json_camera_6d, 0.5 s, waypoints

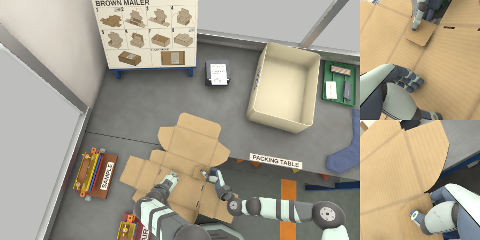R 96 227 953, -91 -25 32, 41 -57 71, 0, tips 17 41 100, 14 55 105, 3 50 104, -10 48 102. L -41 291 945, -8 42 91, -54 75 -39, 55, tips 12 -5 105, 17 -72 106, 3 -73 106, -10 -74 102. Base. Camera 1827, 0 -33 -94
{"right": {"position": [0.096, 0.227, 0.953], "rotation": [-0.005, -0.781, -0.624, 0.412, -0.571, 0.710], "gripper": 0.000, "thumb": [0.017, 0.041, 0.100], "index": [0.014, 0.055, 0.105], "middle": [0.003, 0.050, 0.104], "ring": [-0.010, 0.048, 0.102]}, "left": {"position": [-0.041, 0.291, 0.945], "rotation": [0.837, 0.521, -0.169, -0.543, 0.745, -0.387], "gripper": 0.055, "thumb": [0.012, -0.005, 0.105], "index": [0.017, -0.072, 0.106], "middle": [0.003, -0.073, 0.106], "ring": [-0.010, -0.074, 0.102]}, "base": [0.000, 0.000, 0.000]}

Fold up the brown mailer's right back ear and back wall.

{"right": {"position": [0.085, 0.238, 0.939], "rotation": [-0.207, -0.530, -0.822, 0.377, -0.819, 0.433], "gripper": 0.000, "thumb": [0.014, 0.056, 0.091], "index": [0.017, 0.030, 0.095], "middle": [0.004, 0.042, 0.100], "ring": [-0.010, 0.048, 0.102]}, "left": {"position": [-0.039, 0.294, 0.951], "rotation": [0.835, 0.521, -0.176, -0.544, 0.736, -0.402], "gripper": 0.062, "thumb": [0.012, -0.005, 0.105], "index": [0.019, -0.082, 0.105], "middle": [0.004, -0.078, 0.106], "ring": [-0.010, -0.074, 0.102]}, "base": [0.000, 0.000, 0.000]}
